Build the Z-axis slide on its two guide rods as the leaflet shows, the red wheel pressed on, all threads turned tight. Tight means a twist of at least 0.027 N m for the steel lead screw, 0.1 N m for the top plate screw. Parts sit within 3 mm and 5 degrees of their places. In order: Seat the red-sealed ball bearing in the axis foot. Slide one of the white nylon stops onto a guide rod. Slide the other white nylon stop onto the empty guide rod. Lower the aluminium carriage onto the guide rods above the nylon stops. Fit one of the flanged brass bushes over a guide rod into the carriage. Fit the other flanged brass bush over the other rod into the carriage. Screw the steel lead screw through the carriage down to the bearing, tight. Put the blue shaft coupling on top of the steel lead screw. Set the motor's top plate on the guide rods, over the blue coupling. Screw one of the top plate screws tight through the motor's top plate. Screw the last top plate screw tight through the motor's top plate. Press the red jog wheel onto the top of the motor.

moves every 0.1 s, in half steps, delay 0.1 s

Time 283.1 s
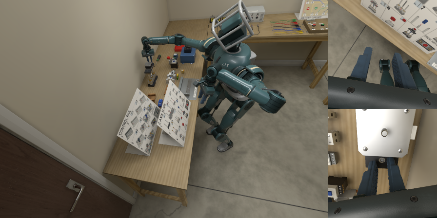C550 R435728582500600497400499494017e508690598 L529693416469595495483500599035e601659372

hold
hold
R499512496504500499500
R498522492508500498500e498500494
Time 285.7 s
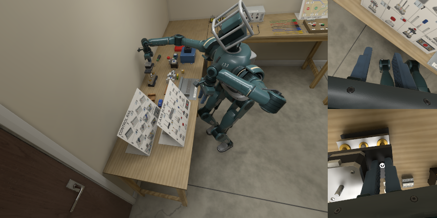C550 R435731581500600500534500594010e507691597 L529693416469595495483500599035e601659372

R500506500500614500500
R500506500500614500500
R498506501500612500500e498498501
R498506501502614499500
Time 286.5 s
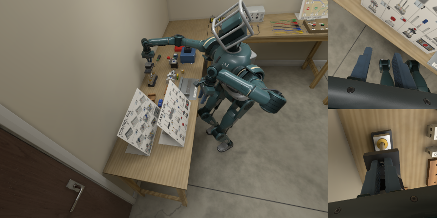C550 R435731581500600500597500474009e507692597 L529693416469595495483500599035e601659372

R501502502502548499500
R500502500500534500500
R500502500499520498500
R500502500499510498500
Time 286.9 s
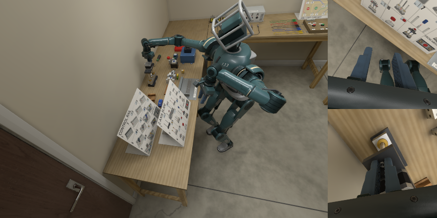C550 R435731581500600500585500447009e507692597 L529693416469595495483500599035e601659372

hold
hold
R500502500500522500500
R500502500500540500500
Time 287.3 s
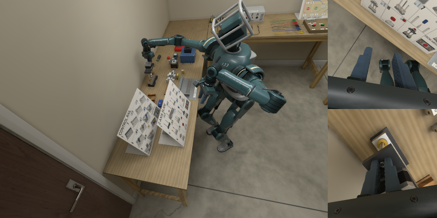C550 R435731581500600500582500443009e507692597 L529693416469595495483500599035e601659372

R500502500500538500500
R500502500500528500500
hold
hold
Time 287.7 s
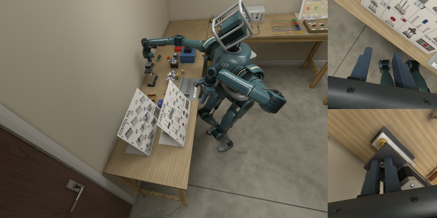C550 R435731581500600500566500425010e507692597 L529693416469595495483500599035e601659372

R500502500500502500500
hold
hold
R500502500499500498510
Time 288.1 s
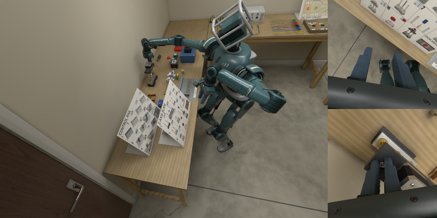C550 R435731581500600500565500424009e507692597 L529693416469595495483500599035e601659372

R500502500499500498508
hold
hold
R500498500
R501482502
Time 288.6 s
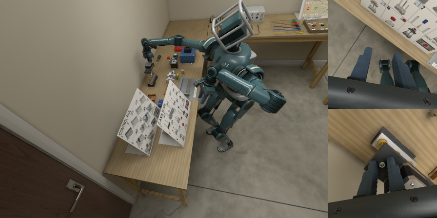C550 R436731581500600500565500424017e507692597 L529693416469595495483500599035e601659372

R502468508500498500500
R510478530500494500500
R522498558500490500535
R530516581500488500500
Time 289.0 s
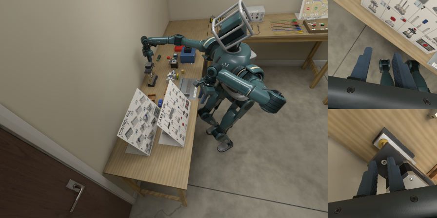C550 R437727585500600500567500426018e509691600 L529693416469595495483500599035e601659372

R534528588500488500500
R534536588500488500500
R534540586500488500500
R535544584500488500500
